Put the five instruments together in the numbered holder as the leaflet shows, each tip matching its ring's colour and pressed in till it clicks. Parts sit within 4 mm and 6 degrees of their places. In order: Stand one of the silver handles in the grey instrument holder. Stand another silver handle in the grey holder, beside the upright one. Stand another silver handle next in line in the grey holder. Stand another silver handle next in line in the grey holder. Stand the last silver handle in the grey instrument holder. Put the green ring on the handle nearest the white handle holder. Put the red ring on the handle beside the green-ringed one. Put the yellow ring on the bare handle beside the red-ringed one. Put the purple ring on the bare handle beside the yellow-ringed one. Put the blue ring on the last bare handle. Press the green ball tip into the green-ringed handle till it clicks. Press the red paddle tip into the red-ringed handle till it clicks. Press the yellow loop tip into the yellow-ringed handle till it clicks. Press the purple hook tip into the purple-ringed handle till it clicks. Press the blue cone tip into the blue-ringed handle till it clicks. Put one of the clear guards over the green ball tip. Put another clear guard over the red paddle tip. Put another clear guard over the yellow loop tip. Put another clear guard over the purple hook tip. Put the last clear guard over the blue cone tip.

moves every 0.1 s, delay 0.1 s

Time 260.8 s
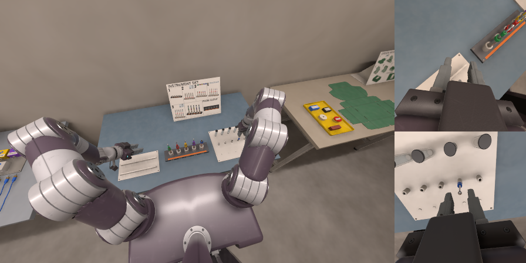C558 R578701371500600500598500522030e563586335 L411680337540574554580500440034e403572289

hold
R499499499
hold
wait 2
R500506499
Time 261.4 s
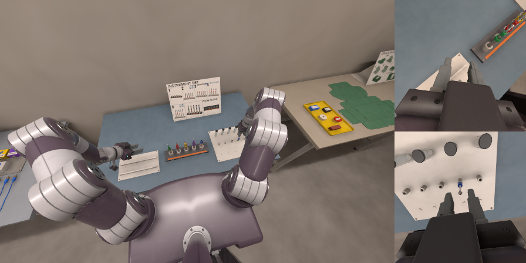C558 R577701371500600500598500522030e563586335 L411680337540574554580500440034e403572289

R500514499
R500523500
R500529499
R500525499
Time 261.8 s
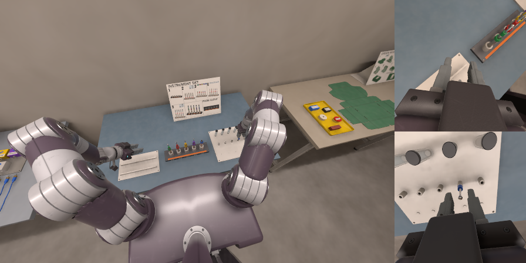C558 R577707371500600500598500522030e563592337 L411680337540574554580500440034e403572289

R500516499
R499507499
hold
hold
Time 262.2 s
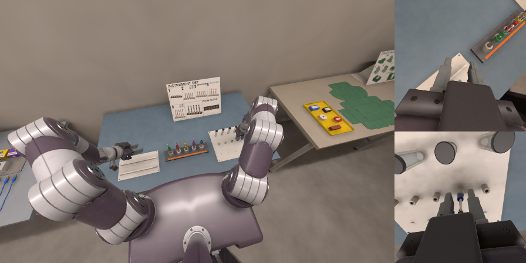C558 R577716371500600500598500521030e563599338 L411680337540574554580500440034e403572289

R500499499500500500470
hold
hold
hold
